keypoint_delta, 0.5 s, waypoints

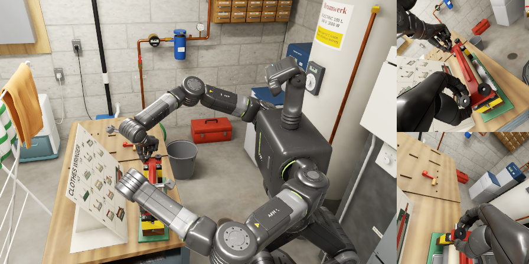R -196 726 938, 0 100 0, 28 0 96, 22, tips 14 28 124, 25 65 125, 6 65 125, -11 43 56, -22 42 51. L -162 727 670, -1 100 0, 16 0 -99, 21, tips 16 -29 125, 25 -66 126, 5 -64 126, -10 -43 56, -22 -42 51. Base. Camera 881, 2 54 84, 100 -3 0

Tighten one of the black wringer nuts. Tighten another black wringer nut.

R501497500523501492477501506t500496500i500503500m500503500r500500501l500500502 L501497500527500502478500498t500504500i500497500m500496500r500501500l500500500 B500500500
